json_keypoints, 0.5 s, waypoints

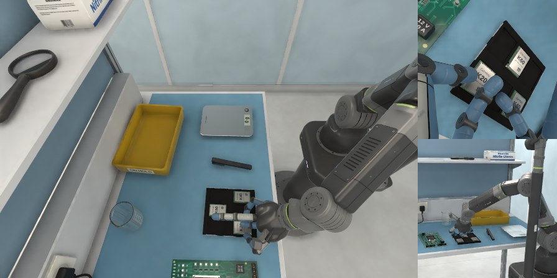R 416 381 931, 60 0 -80, -1 -100 -1, 38, tips 0 -27 133, 115 0 129, 0 27 133, 15 0 130. Camera 467 516 1582, 10 -56 -82, -99 -7 -7
{"arm": {"points": [344.4, 380.9, 1027.0, 416.7, 410.3, 931.3, 416.2, 352.1, 930.7], "thumb": [0.0, -27.1, 132.7], "index": [114.9, 0.0, 128.8], "middle": [0.0, 27.1, 132.5], "ring": [15.1, 0.0, 129.9]}}

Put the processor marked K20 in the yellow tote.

{"arm": {"points": [353.9, 379.3, 1012.3, 423.1, 410.0, 914.7, 422.7, 351.6, 913.5], "index": [114.7, 0.0, 128.6], "middle": [0.0, 26.8, 132.7], "ring": [20.3, 0.0, 118.9]}}
